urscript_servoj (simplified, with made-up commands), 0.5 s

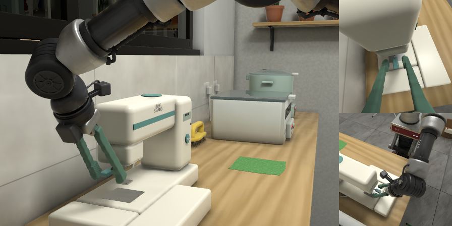R joints -31 66 -27 60 -9 68 113, 677 77 114, -1 -57 -82, -100 1 1, 40. Torso joints 234. Camera 287 714 347, 37 -92 -15, -93 -37 0
servoj([-0.5452, 1.1578, -0.4677, 1.0418, -0.1635, 1.1880, 1.9661])
rq_move(149)
set_torso([0.234])

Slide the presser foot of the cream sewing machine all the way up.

servoj([-0.5800, 1.1115, -0.4683, 0.9646, -0.1596, 1.3236, 1.9573])
rq_move(0)
